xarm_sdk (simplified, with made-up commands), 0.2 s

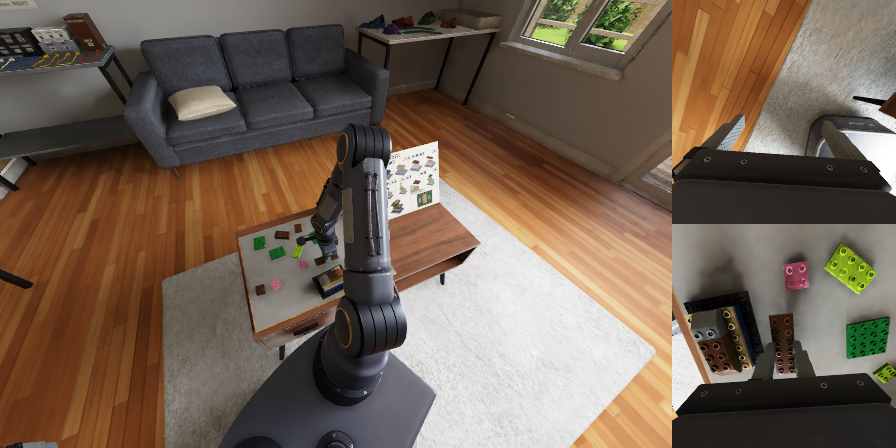R 361 -383 476, 0 0 -100, 91 -42 0, 24. L 421 437 597, 0 0 -100, 0 -100 0, 110. Base. Head -49 50. Camera 23 -58 1244, 42 -48 -77, -75 -66 0
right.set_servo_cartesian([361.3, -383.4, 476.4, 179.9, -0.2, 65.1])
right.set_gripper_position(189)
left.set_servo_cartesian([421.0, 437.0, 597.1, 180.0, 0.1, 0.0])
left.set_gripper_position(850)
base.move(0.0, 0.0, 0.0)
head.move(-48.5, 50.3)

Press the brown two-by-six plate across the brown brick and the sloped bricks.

right.set_servo_cartesian([340.6, -370.2, 519.5, 179.9, -0.2, 67.1])
right.set_gripper_position(2)
left.set_servo_cartesian([420.9, 437.3, 596.9, 179.9, 0.1, 0.0])
base.move(0.0, 0.2, 0.0)
